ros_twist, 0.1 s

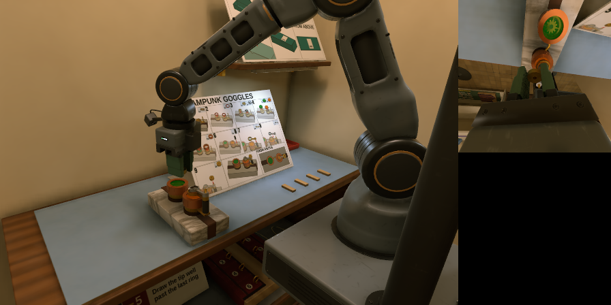R 406 246 1014, 4 -2 -100, 37 -93 4, 23. Base. Camera -129 553 1291, 71 -60 -36, -64 -77 3

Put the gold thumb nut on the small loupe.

twist: {linear: {x: -0.049, y: -0.027, z: -0.029}, angular: {x: 0.04, y: 0.08, z: 0.06}}
gripper: {position: 0.012}
cmd_vel: {linear: {x: 0.000, y: 0.000}, angular: {z: 0.00}}
